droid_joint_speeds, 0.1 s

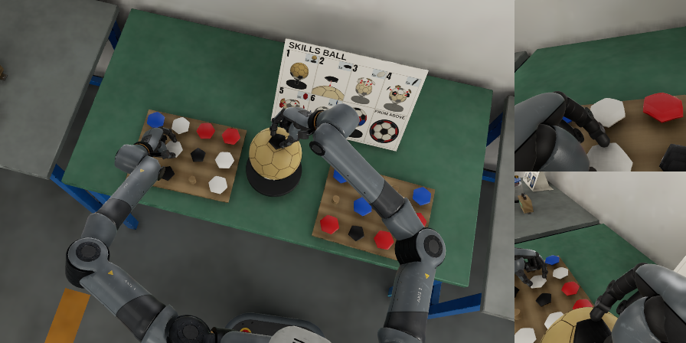R joints 74 31 -48 79 84 -69 34, 643 76 1054, -35 36 -87, 84 53 -12, 12, tips 15 28 123, 25 68 125, 6 45 63, -14 43 56. L joints 59 78 -85 83 94 -20 41, 661 414 828, 6 -40 -91, -96 -26 5, 20, tips 16 -21 123, 26 -71 125, 6 -45 64, -14 -43 57. Torso joints 626. Base. Camera 103 66 2334, 32 4 -95, 13 -99 0

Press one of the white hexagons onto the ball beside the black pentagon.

[-0.07, -0.01, -0.02, 0.06, -0.05, 0.08, 0.19, 1.00, 0.003, 0.018, -0.010, 0.000, -0.009, -0.012, 0.000, 0.000, 0.000, 0.000, 0.000, 0.000, 0.00, 0.00, 0.00, 0.00, 0.01, 0.00, -0.01, 0.95, 0.000, 0.000, 0.000, 0.000, 0.000, 0.000, 0.000, 0.000, 0.000, 0.000, 0.000, 0.000, 0.000, 0.000, 0.000, 0.00]
